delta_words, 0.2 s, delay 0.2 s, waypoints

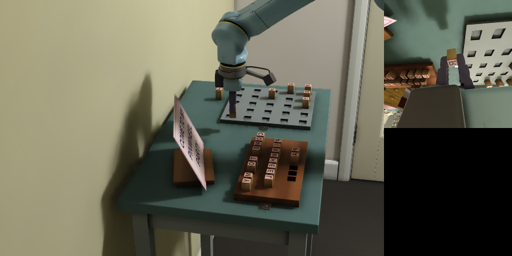R 80 628 1301, 0 100 0, 10 0 99, 16. Camera 1516, -2 47 89, 100 4 0

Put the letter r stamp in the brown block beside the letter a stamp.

R right 20 up 13 near 43 cw 24 close 10
